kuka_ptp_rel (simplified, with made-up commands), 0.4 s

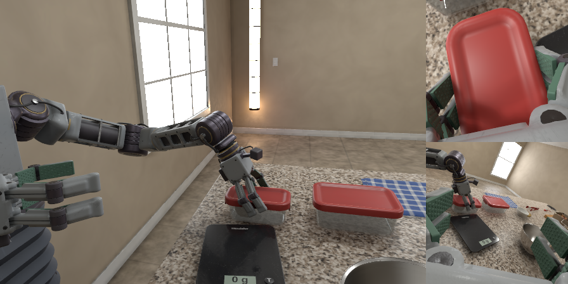R joints 12 22 -7 143 -121 60 -17, 485 -54 272, 59 81 -7, 81 -57 14, 112. L joints 39 56 -33 104 -129 80 31, 665 369 48, 52 1 -85, 1 -100 -1, 97. Torso joints 329. Camera 761 -368 440, -28 92 -29, 96 28 -4

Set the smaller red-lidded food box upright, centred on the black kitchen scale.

L: PTP_REL {A1 3.25, A2 -0.51, A3 0.42, A4 0.59, A5 1.29, A6 3.75, A7 0.08}
L: GRIP(94.0)
